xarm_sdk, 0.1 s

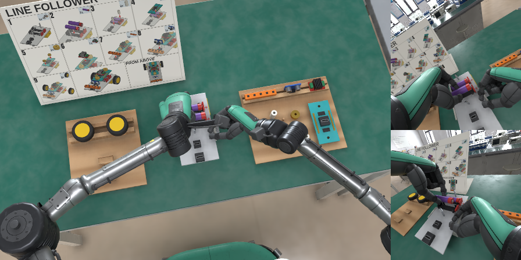R 492 -46 74, -10 74 -67, 99 13 0, 0, tips 19 37 123, 17 53 123, 7 44 73, -10 40 64, -21 39 58. L 528 8 124, 0 -18 -98, -100 0 0, 5, tips 15 -32 124, 16 -60 126, 7 -45 63, -10 -42 56, -22 -42 51. Base. Camera 171 58 1136, 30 -5 -95, -18 -98 0
right.set_servo_cartesian([492.3, -45.8, 73.8, -179.9, -48.1, 97.5])
right.set_gripper_position(0)
right.move_thumb(19.0, 37.4, 123.4)
right.move_index(17.2, 53.0, 123.1)
right.move_middle(6.6, 43.8, 72.8)
right.move_ring(-9.6, 40.3, 64.2)
right.move_little(-20.9, 39.2, 58.0)
left.set_servo_cartesian([527.9, 7.7, 123.8, -179.9, -10.3, -89.9])
left.set_gripper_position(45)
left.move_thumb(15.5, -32.0, 124.3)
left.move_index(15.9, -59.5, 125.6)
left.move_middle(6.7, -44.7, 62.6)
left.move_ring(-10.5, -42.5, 55.8)
left.move_little(-21.8, -41.5, 51.2)
base.move(0.0, 0.0, 0.0)

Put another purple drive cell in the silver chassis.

right.set_servo_cartesian([491.5, -44.8, 66.4, -179.2, -47.7, 97.0])
right.set_gripper_position(13)
right.move_thumb(15.6, 34.6, 124.1)
right.move_index(16.0, 59.2, 125.1)
right.move_ring(-9.7, 40.3, 63.6)
right.move_little(-20.6, 39.2, 58.0)
left.set_servo_cartesian([529.0, 7.4, 119.3, -180.1, -10.2, -89.5])
left.set_gripper_position(0)
left.move_thumb(16.0, -43.9, 120.7)
left.move_index(17.6, -47.9, 121.9)
left.move_middle(6.6, -44.7, 62.6)
left.move_ring(-10.7, -42.8, 55.4)
left.move_little(-21.3, -41.5, 51.2)
base.move(0.0, 0.2, 0.0)
